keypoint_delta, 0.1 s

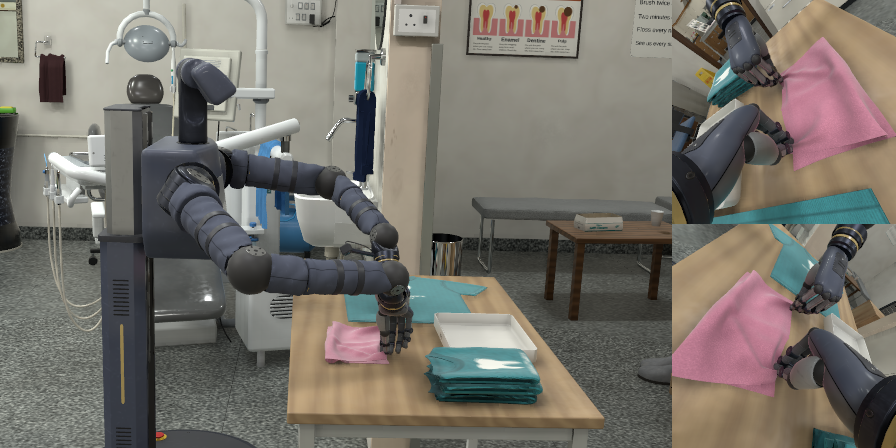R 136 682 1864, 0 100 0, 16 0 99, 0, tips 14 46 123, 22 50 126, 5 49 125, -13 47 121, -28 49 110. L 142 682 2036, 0 100 -1, -18 1 98, 0, tips 15 -43 124, 22 -53 126, 7 -46 124, -12 -47 122, -27 -49 109. Base. Camera 705, 1 21 98, 100 -3 0

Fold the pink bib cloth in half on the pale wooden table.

R500500499t506531483i496478489m500491495r500500500l500500500 L500500501499500504500500495t505465481i497524489m498508495r500499500l500500500
